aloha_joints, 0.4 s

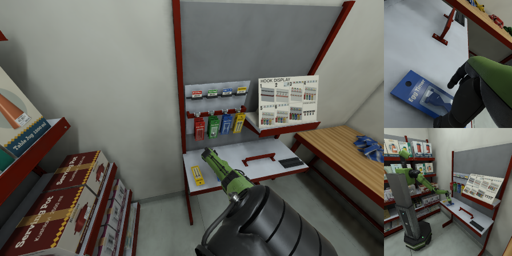R joints 16 35 47 -85 116, 345 -574 36, 0 -1 -100, -67 -74 1, 40, tips 15 9 125, 15 84 126, 6 44 74, -10 40 66. Torso joints 845. Base. Head -44 38. Camera 112 -61 833, 56 -55 -62, -70 -71 0
[0.279, 0.605, 0.822, -1.476, 2.025, 0.42, 0.015, 0.009, 0.125, 0.015, 0.084, 0.126, 0.006, 0.044, 0.074, -0.010, 0.040, 0.066, 0.845, 0.000, 0.000, 0.000, -0.775, 0.664]

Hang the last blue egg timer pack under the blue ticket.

[0.299, 0.597, 0.763, -1.427, 2.021, 0.41, 0.015, 0.009, 0.125, 0.015, 0.084, 0.126, 0.007, 0.044, 0.075, -0.010, 0.040, 0.065, 0.845, 0.000, 0.000, 0.000, -0.774, 0.665]
